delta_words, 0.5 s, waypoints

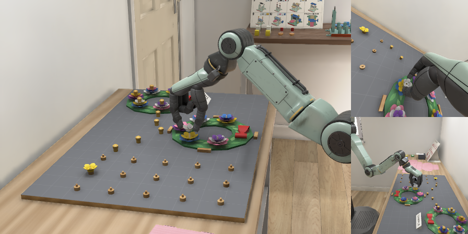R 18 482 1232, -3 100 2, -86 -3 51, 16, tips 19 30 148, 20 77 150, 8 53 88, -13 48 78. Camera 550, -1 35 94, 100 3 0

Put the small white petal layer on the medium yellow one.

R right 2 down 11 near 1 tipaway 0 close 4t500503500i500499500m500500501r500500500
